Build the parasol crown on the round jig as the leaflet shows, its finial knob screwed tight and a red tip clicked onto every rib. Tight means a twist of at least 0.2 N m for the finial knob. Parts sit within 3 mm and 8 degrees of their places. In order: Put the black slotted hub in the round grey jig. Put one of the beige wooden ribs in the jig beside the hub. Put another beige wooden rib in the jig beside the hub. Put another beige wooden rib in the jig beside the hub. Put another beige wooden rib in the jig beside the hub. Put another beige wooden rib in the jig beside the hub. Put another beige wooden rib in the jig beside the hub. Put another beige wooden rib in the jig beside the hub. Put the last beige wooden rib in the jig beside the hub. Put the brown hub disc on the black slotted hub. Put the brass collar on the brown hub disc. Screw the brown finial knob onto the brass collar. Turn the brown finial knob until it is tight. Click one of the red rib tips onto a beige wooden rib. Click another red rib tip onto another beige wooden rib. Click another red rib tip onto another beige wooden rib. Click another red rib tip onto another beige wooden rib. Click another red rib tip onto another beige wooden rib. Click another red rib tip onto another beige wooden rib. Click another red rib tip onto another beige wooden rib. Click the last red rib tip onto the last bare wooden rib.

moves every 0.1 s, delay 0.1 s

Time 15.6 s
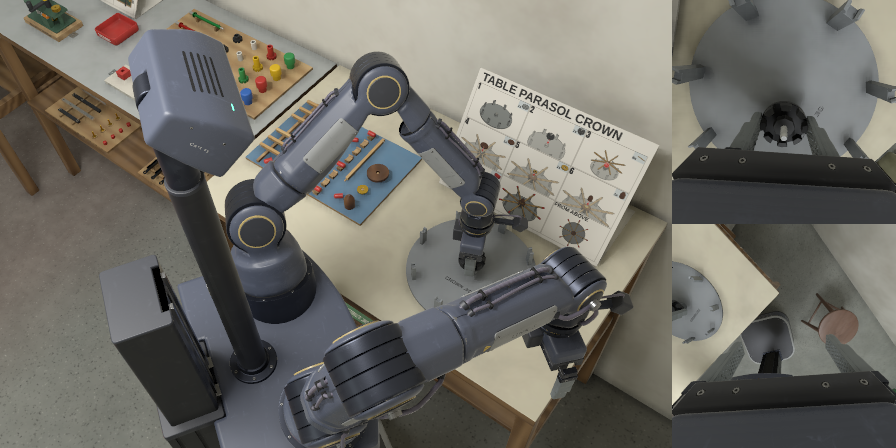C553 R560759379500600500520500402110e494680340 L548828473500600500471500404058e500709489

hold
L496499496
L493498492
L491498489
L489498486499500502500
L487497484
L486498483
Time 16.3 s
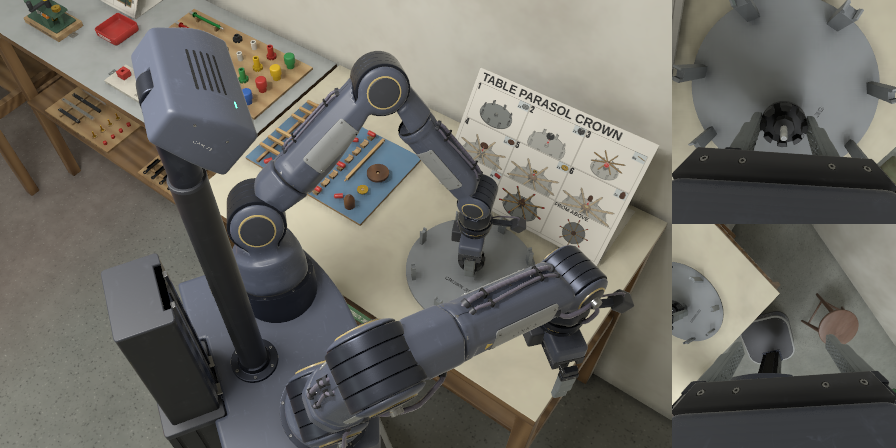C553 R560759379500600500520500402110e494680340 L547828472503600502472503404058e499707486

L488499484
L488499485
hold
hold
hold
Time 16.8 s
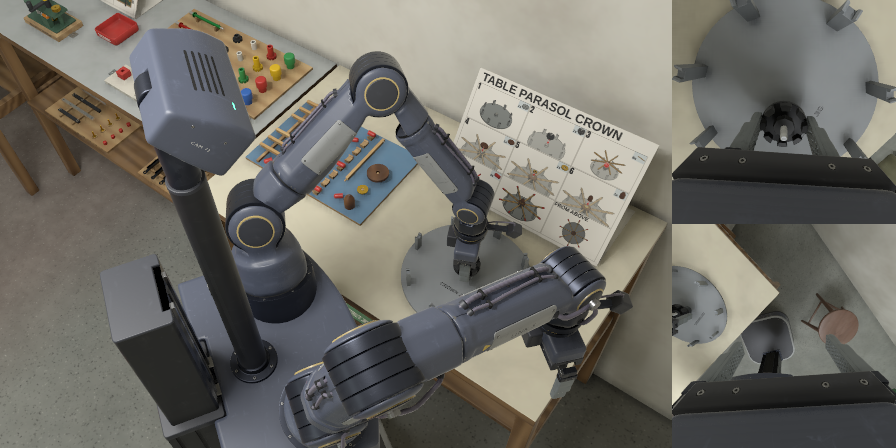C553 R560759379500600500520500402110e494680340 L544828469502600502472502404058e499706485

hold
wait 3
L497501497
L499502500498500501515
L500502501498500501512
hold
